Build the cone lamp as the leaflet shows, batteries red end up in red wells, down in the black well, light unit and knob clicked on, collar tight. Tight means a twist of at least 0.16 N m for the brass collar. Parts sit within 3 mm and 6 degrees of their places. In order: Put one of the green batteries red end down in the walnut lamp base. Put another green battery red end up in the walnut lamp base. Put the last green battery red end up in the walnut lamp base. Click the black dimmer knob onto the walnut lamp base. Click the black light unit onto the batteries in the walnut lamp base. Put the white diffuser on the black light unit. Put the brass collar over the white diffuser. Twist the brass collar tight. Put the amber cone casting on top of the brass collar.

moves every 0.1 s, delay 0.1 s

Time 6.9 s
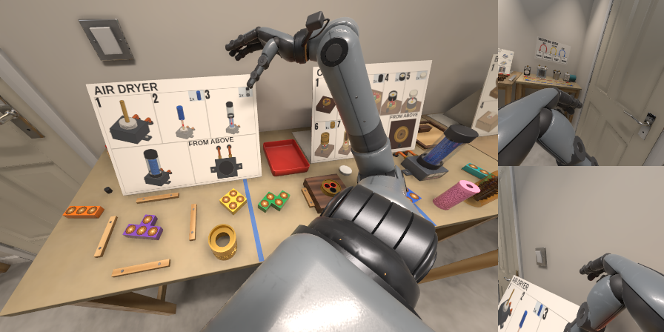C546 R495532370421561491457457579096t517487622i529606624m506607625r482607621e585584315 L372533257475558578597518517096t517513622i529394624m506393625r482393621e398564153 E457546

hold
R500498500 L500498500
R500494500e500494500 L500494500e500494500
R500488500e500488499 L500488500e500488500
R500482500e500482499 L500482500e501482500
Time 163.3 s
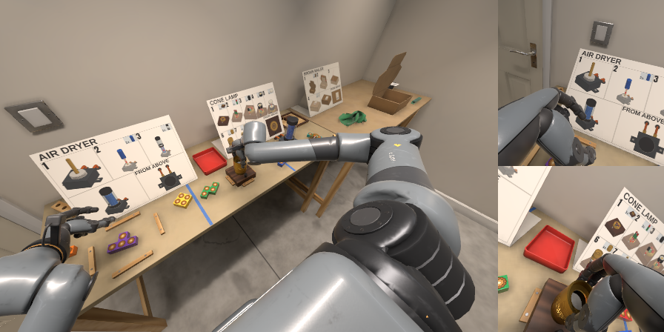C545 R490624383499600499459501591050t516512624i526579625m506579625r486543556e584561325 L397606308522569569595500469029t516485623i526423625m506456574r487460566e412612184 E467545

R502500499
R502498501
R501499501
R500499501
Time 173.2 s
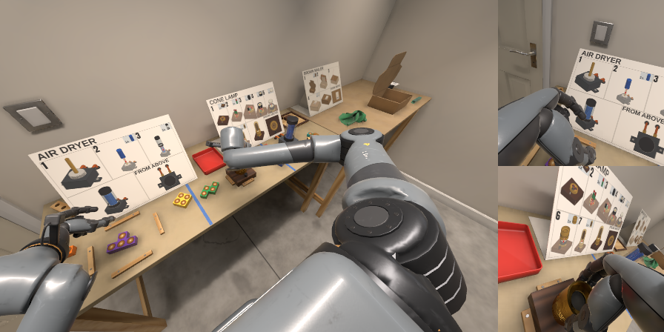C545 R490626383499600500547500588051t516510624i526578625m506578625r486542556e566568333 L397605308522569569595500469029t516485623i526423625m506456574r487460566e411611184 E467545

R499500497500534499500
hold
hold
R499500498500500499500
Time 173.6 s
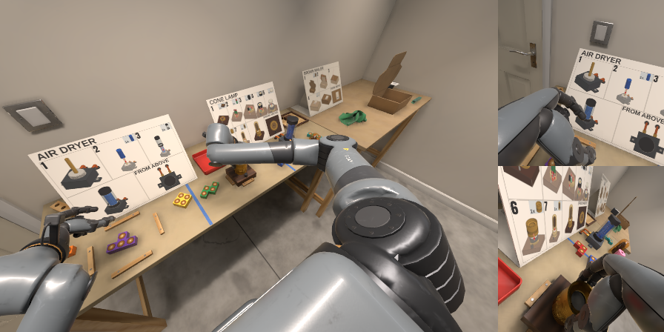C545 R490626383500600500571500570051t516510624i526578625m506578625r486542556e558572334 L397605308522569569595500469029t516485623i526423625m506456574r487460566e411611184 E467545

hold
R499499499500500500500t503526496r500501500
hold
hold
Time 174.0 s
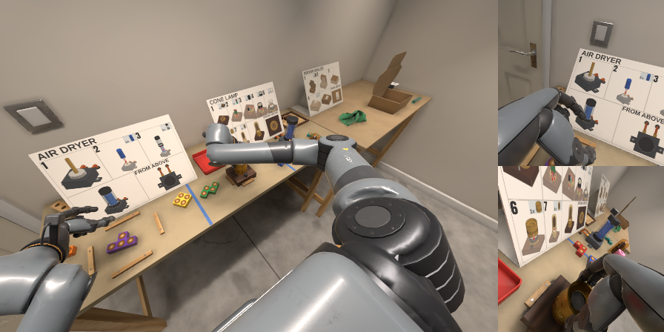C545 R490626383500600500572500570051t516510624i526578625m506578625r486543556e558572334 L397605308522569569595500469029t516485623i526423625m506456574r487460566e411611184 E467545

hold
R500500500
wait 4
R498500498500499500500t502515499i499492499m500491498
R498500498500497500500t500501500i500499500m500499500
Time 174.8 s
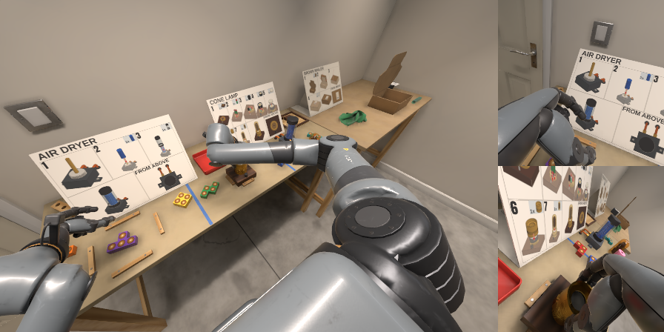C545 R491626383500600500571500570051t516510624i526578625m506578625r486543556e558572334 L397605308522569569595500469029t516485623i526423625m506456574r487460566e411611185 E467545

R498500498500492500500t500499500i500501500m500501500
R498500498500485499500t500498500i500501500m500501500
R499500499500476499500t500498500i500501500m500501500
R499500499500467500500t500497500i500501500m500501500
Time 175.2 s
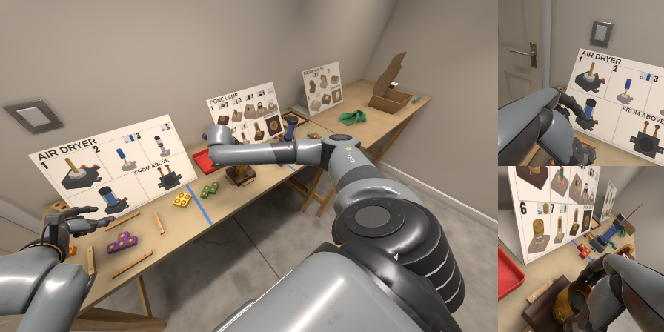C545 R490626383501600500559499581056t517509624i527581625m506581625r486543556e563570334 L397605308522569569595500469029t516485623i526423625m506456574r487460566e411611184 E467545

R500500499500459501500t500496500i501506500m500506500r500499503e536480491
R500499500500453500500t500499500i501507500m500507499r500499505
R500499500500450500500i500505500r500499505
R500499500500450501500i500501500m500501500r500499505
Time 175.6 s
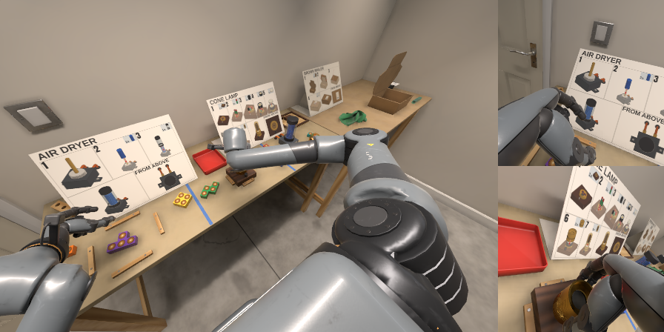C545 R490626383501600500500500600064t517506624i527587625m506587625r487542560e577562329 L397605308522569569595500469029t516485623i526423625m506456574r487460566e411611185 E467545

R501499500500450501500t500501500m500499500r500499505
R501499501500451500500r500499504e515474492
R501498501500457501500r500499503
R500498501500464501500e499473501 Le501500500
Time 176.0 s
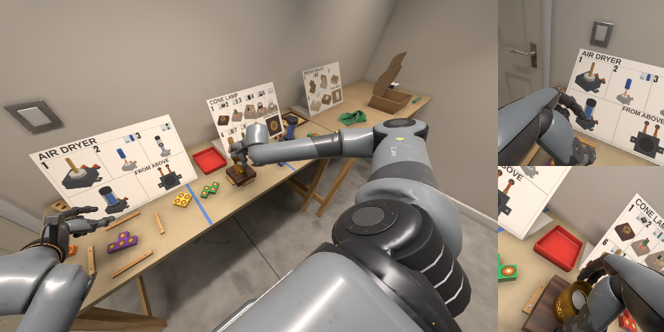C545 R490627382501600501434500575063t517507624i527587625m506587625r487541565e585553325 L397606308522569569595500469029t516485623i526423625m506456574r487460566e412611184 E467545

R501500501500467501500
R501498503500468500500
R501499502500469500500
R500499500499468500500
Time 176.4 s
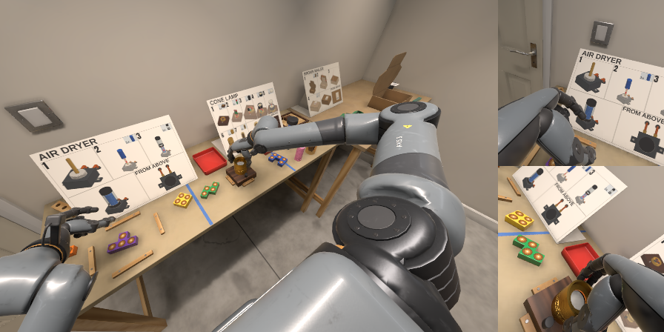C545 R490627383500600501406500535063t517507624i527587625m506587625r487540566e582547327 L397606308522569569595500469029t516485623i526423625m506456574r487460566e412611184 E467545

R500500499499464499500
R499499499500458500500e476515514
R499500499500453500500
R499499500499451500500
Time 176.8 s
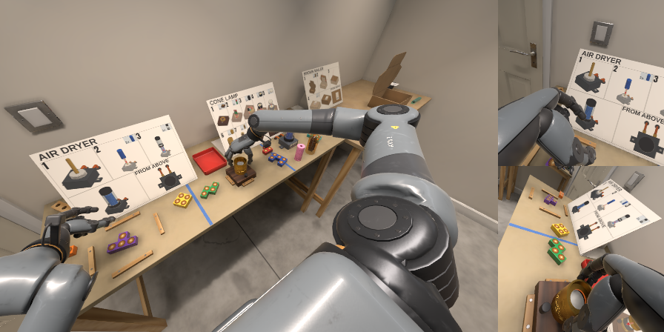C545 R490626383499600501402500479063t517507624i527587625m506587625r487540566e573553333 L397606308522569569595500469029t516485623i526423625m506456574r487460566e412612185 E467545

R500500499499450499500
R500501499500449499500e448513515
R500501499500450499500
R500500499500449498500
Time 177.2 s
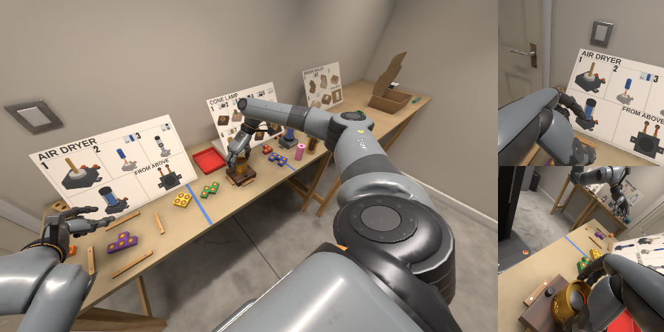C545 R490626383498600500442499419063t517507624i527587625m506587625r487540566e553559338 L397606308522569569595500469029t516485623i526423625m506456574r487460566e412611184 E467545

R500500499501449498500
R500500500501450498500e455500500
R501499500501463498500
R501498500500482498500
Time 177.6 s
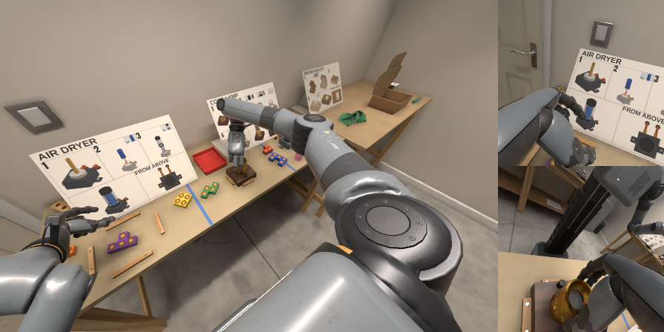C545 R490626382498600499510499400063t517507624i527587625m506587625r487540566e536560339 L397606308522569569595500469029t516485623i526423625m506456574r487460566e412611185 E467545

hold
hold
hold
hold
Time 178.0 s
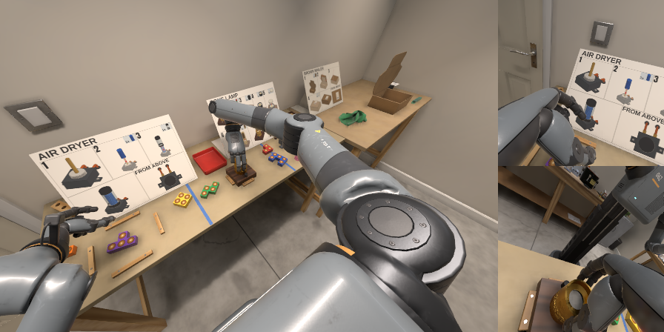C545 R490626382499600499518499402063t517507624i527587625m506587625r487540566e534560339 L397605308522569569595500469029t516485623i526423625m506456574r487460566e411611185 E467545

R500500500501501499500t500502500i500498500m500497500
R500500500501503500500t500504500i500496500m500495500
R501500500500507500500m500495500
R501500500500511500500t500504500i500496500m500495500
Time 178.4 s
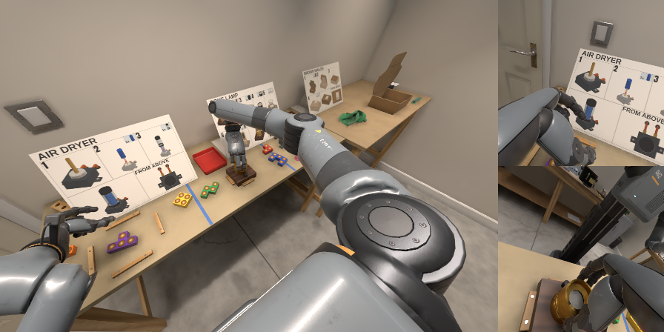C545 R490626383500600500515500401058t517509624i527584625m506583625r487540566e535560339 L397605308522569569595500469029t516485623i526423625m506456574r487460566e412611185 E467545

R501500500500522500500t500499500i500496500m500495500
R500500500500533500500i500496500m500495500
R501499500500542501500i500500499m500495500e538496500
R501499501500548501500t501505500i500499500m500498500
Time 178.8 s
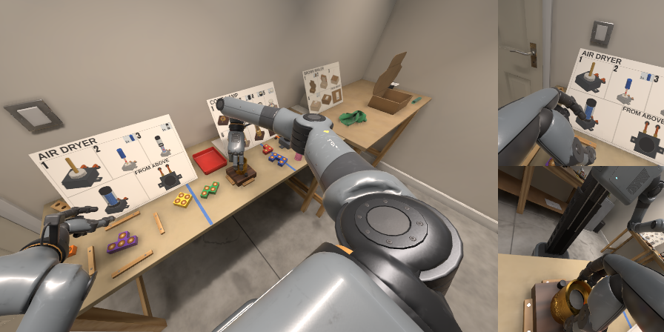C545 R490626382500600500478500402055t516508624i527580625m506578625r487540566e546559339 L397606308522569569595500469029t516485623i526423625m506456574r487460566e412611184 E467545

R501499501500550501500t501516499i500494499m500494498r500500498
R501500501499551501500t502525497i499488499m500489497r500500497e552490489
R501499501499551501500t502527496i499488498m500487496
R501499500500550501500t502528495i499486498m500485496r500500497
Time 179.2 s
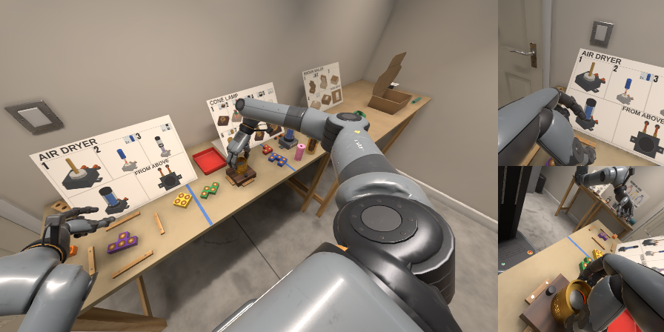C545 R490627383500600500418500443051t516511624i527580625m506578625r487540564e567555335 L397606308522569569595500469029t516485623i526423625m506456574r487460566e412611184 E467545

R500499500501548501500i499485498m500484496r500500497
R501499500501545501500e528476485
R501499500500541501500t503527495r500500497
R500499500500536501500
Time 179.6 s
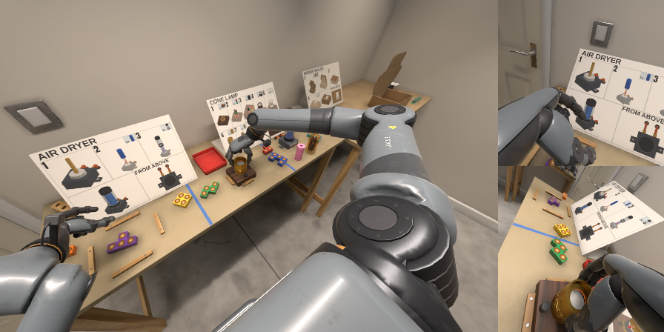C545 R490626383501600500400501508050t516512624i527579625m506578625r487540561e579546329 L397605308522569569595500469029t516485623i526423625m506456574r487460566e411611185 E467545

R500499500500532501500
R500499499501531501500i499486498m500485496r500501498
R500499499501532501500e508508495
R499499499501534501500
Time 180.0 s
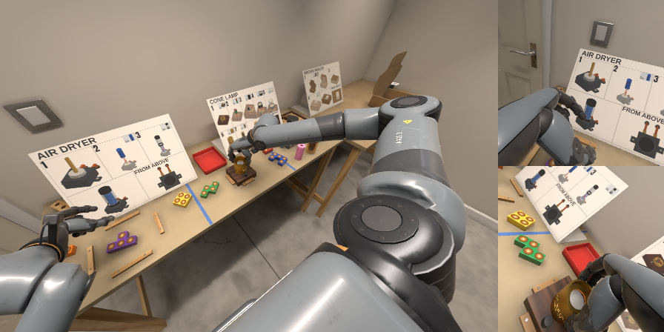C545 R491626383501600500416501554050t516511624i526579625m506578625r487541559e583545326 L397605308522569569595500469029t516485623i526423625m506456574r487460566e411611185 E467545

R499499499500538500500r500501498
R499499499500544500500
R498500499501548500500
R498500499501550500500
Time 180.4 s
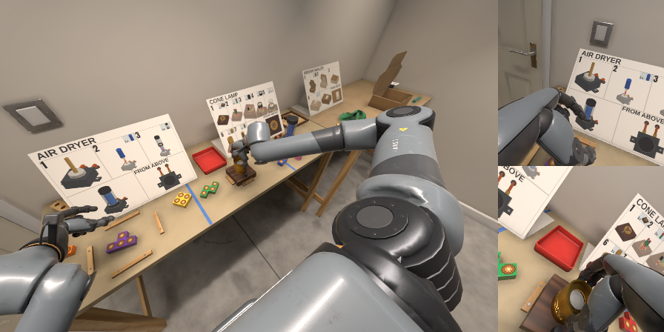C545 R491626383500600499461501592050t516511624i526579625m506578625r487542556e581553328 L397605308522569569595500469029t516485623i526423625m506456574r487460566e411611185 E467545

R498500499501551500500
R498500499500551500500e463520516
R498500499500550500500
R498500499500550500500t505527496r500501500
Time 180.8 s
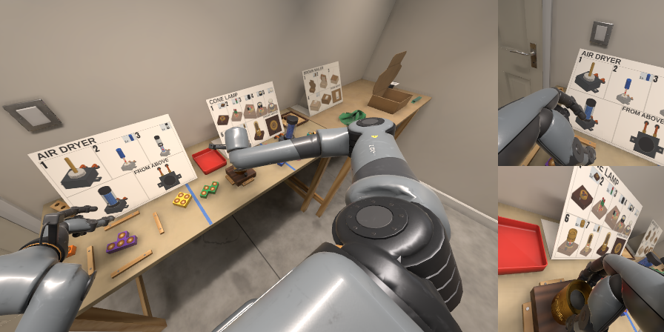C545 R491626383500600500534500594050t515511623i526579625m506578625r487542556e567562334 L397605308522569569595500469029t516485623i526423625m506456574r487460566e411611185 E467545

R497500499500539499500
R497500499500519499500
hold
hold
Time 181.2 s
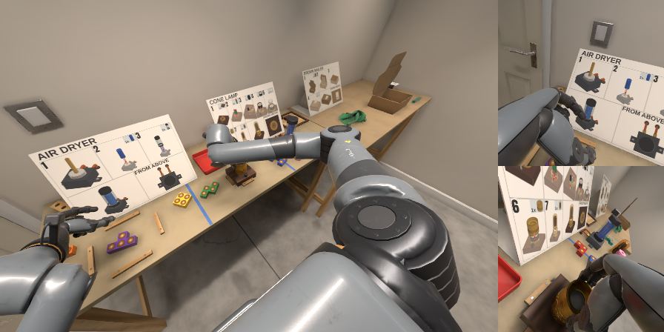C545 R491626383500600500571500570050t516511624i526579625m506578625r486543556e558566336 L397605308522569569595500469029t516485623i526423625m506456574r487460566e412611185 E467545

R500500500500500500500
hold
hold
hold
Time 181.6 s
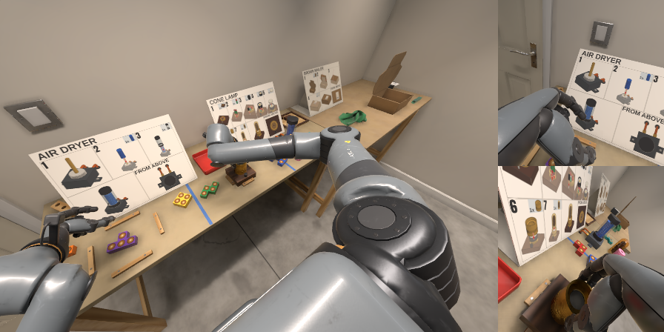C545 R491626383500600500572500570050t517511624i526579625m506577625r486543556e558566336 L397605308522569569595500469029t516485623i526423625m506456574r487460566e411611185 E467545

R500500500
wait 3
Rt503527496i499487498m500486496
R498500500500499500500t501513499i499494499m500493498
R497500500500497500500t500499500i500501500m500500501
R497500500500492500500m500501500
R498500500500485500500t500498500i500501500m500501500
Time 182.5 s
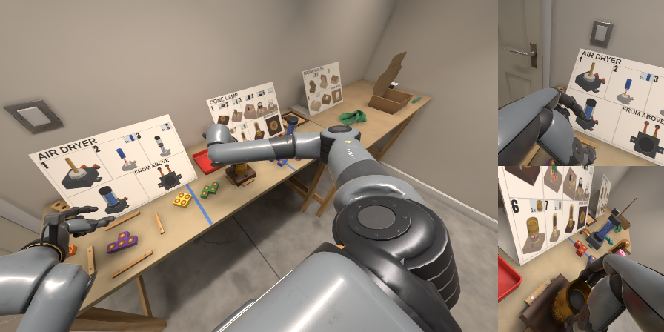C545 R490626383500600500569500572053t516510624i527580625m506579625r486543556e559566336 L397605308522569569595500469029t516485623i526423625m506456574r487460566e411611185 E467545

R499500500500476500500t500498500i500501500m500501499
R499499500500468500500t500497500i500503500m500502500
R500499500501460500500t500496500i501506500m500507500r500498504e531483491
R500499500501453500500t500498500i500505500m500507499r500499505
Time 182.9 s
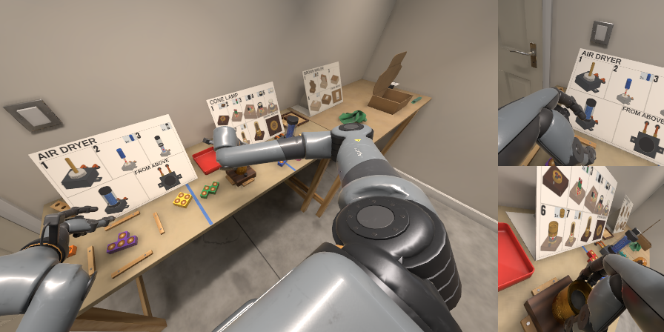C545 R490626383501600500536500593058t516507624i527583625m506582625r486543556e570561333 L397605308522569569595500469029t516485623i526423625m506456574r487460566e412611185 E467545

R501500500500450500500t501500500m500505499r500499505
R501500500500450500500m500501500r500499506
R501500500500450501500t500501500r500499505
R501499500499452501500t500501500r500499504e516477490 Le500500501
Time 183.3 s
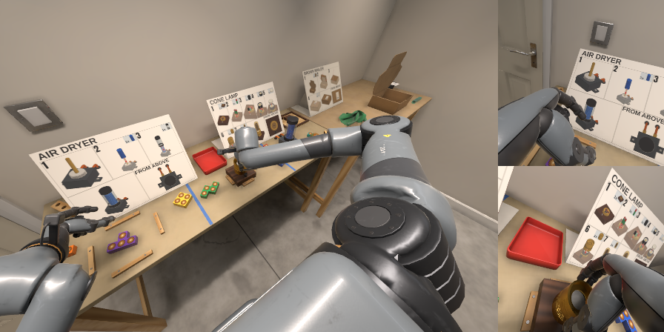C545 R490626382501600501464500593064t517506624i527587625m506587624r487541563e582553327 L397605308522569569595500469029t516485623i526423625m506456574r487460566e411611185 E467545

R501499501500459501500m500499500e506477496 Le500500501
R500498502500465501500r500500501e498475500
R501499501500468500500r500500501
R501498502500470500500
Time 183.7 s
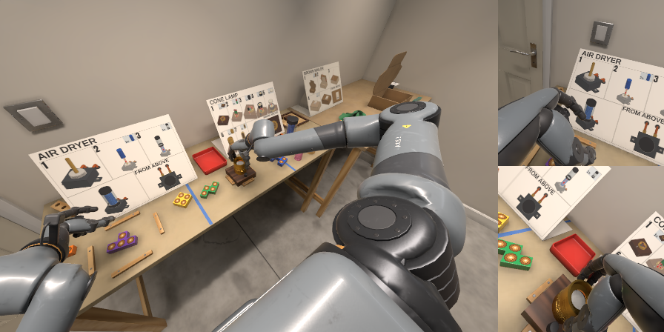C545 R490626382500600501418500557063t517507624i527587625m506586625r487540566e582543327 L397605308522569569595500469029t516485623i526423625m506456574r487460566e411611185 E467545

R501500501499471500500
R500499500499471500500e488500508
R499500499500468500500
R499499499500462500500
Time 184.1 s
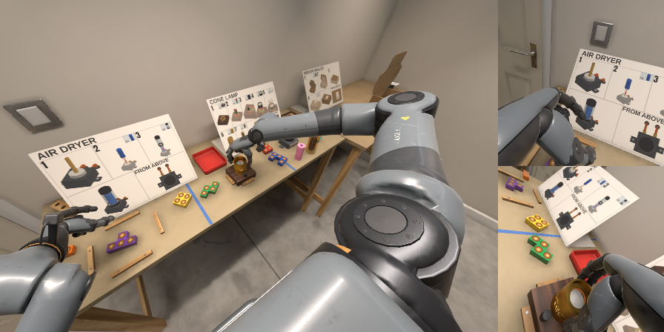C545 R491626383500600501401500516063t517507624i527587625m506586625r487540567e578544330 L397605308522569569595500469029t516485623i526423625m506456574r487460566e412611185 E467545

R500500499500457499500
R499500499500453499500
R500501499499450499500e458520517
R500501499499449499500
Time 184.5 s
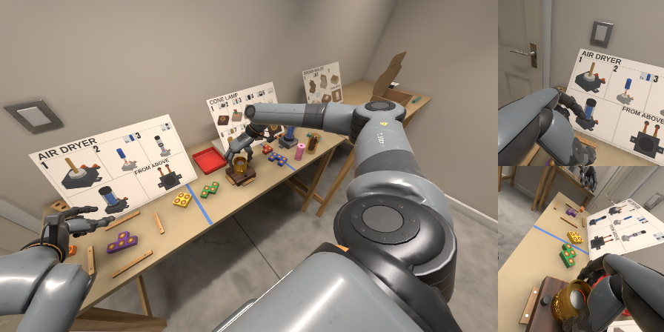C545 R490626382499600501411500454063t517507624i527587625m506586625r487540567e565553336 L397605308522569569595500469029t516485623i526423625m506456574r487460566e411611185 E467545

R499500499500449499500
R500500499500450499500e448509508
R501500500500450498500
R501500500501450498500
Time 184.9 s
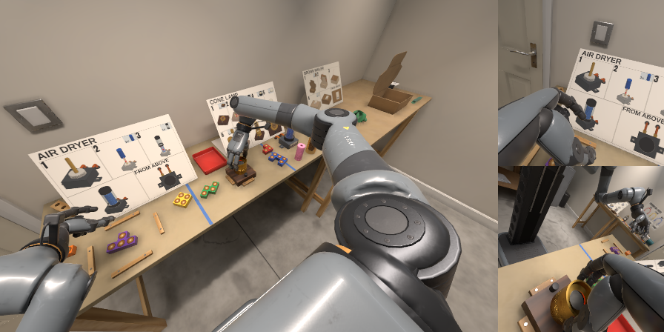C545 R490626383498600500466499406063t517507624i527587625m506586625r487540567e544557340 L397605308522569569595500469029t516485623i526423625m506456574r487460566e412611185 E467545

R501501499501454498500e461501500
R501500500501472498500
hold
hold
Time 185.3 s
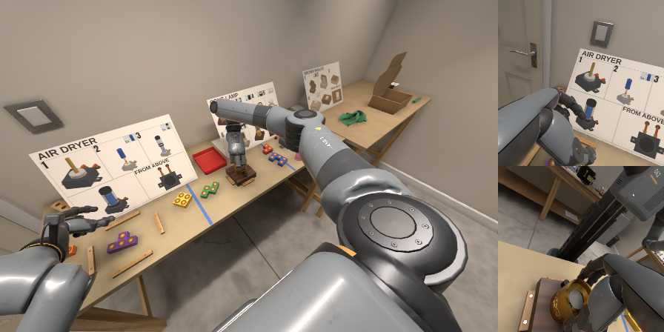C545 R490626383499600499518500402063t517507624i527587625m506586625r487540567e535558340 L397605308522569569595500469029t516485623i526423625m506456574r487460566e412611185 E467545

R501499500500500499500
hold
R500500500
R500500500t500503500i500497500m500497500
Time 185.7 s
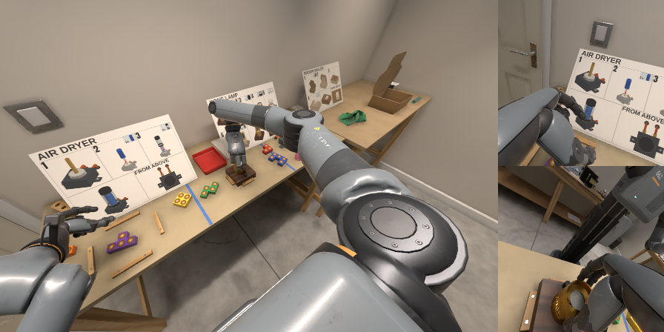C545 R490626383500600499518499402063t517507624i527587625m506586625r487540567e534557339 L397605308522569569595500469029t516485623i526423625m506456574r487460566e412611185 E467545

R500500500500501500500t500505500i500495500m500495500
R500500500500503500500m500495500
R500500500500506500500t500499500i500495500m500495500
R501500500500512500500t500499500i500495500m500495500
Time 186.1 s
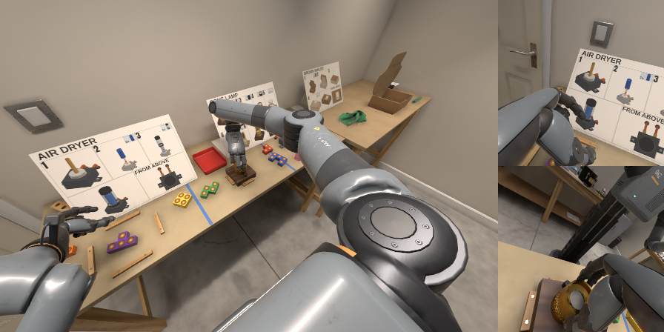C545 R490626383500600500515500401056t517510624i527582625m506582625r487540567e534558339 L397605308522569569595500469029t516485623i526423625m506456574r487460566e412611185 E467545

R501500500500523500500i500495500m500495500
R501500500500534500500i500499500m500499500
R501499501500543500500t501512500i500496500m500495499r500500499e540495499
R501499501500548501500t501522498i499492499m500491498r500500497
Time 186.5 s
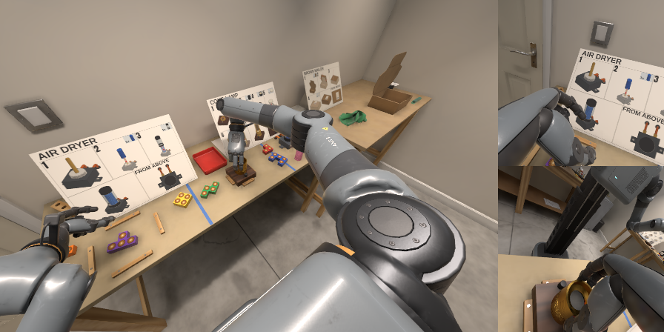C545 R490626383500600500476500403055t516508624i527580625m506579625r487540567e546557340 L397605308522569569595500469029t516485623i526423625m506456574r487460566e412611185 E467545

R501499501500551501500t502528495i499488498m500487496
R500499501500551501500t502526496i499487498m500486496r500500497e551486489
R500499501500551501500t503527496i499485498m500484496r500500497
R500499501500550501500r500500497
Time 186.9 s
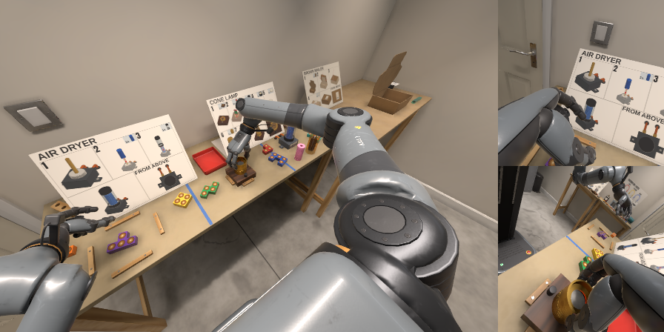C545 R490627383501600500417501444051t516512624i527579625m506579625r487540563e566552335 L397605308522569569595500469029t516485623i526423625m506456574r487460566e411611185 E467545

R501499501500547501500t502527495r500500497
R501499501501543501500r500500497e525475486
R501499501501538501500
R501499501500532501500r500501497
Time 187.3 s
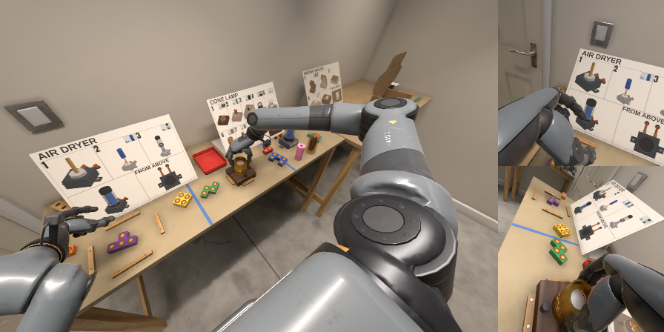C545 R490627383501600500400501508050t516512624i526579625m506579625r487541560e578543330 L397605308522569569595500469029t516485623i526423625m506456574r487460566e412611185 E467545

R500499501500528501500
R500499501501527501500e506492495
R500499500501528501500
R500499500500529501500r500501499
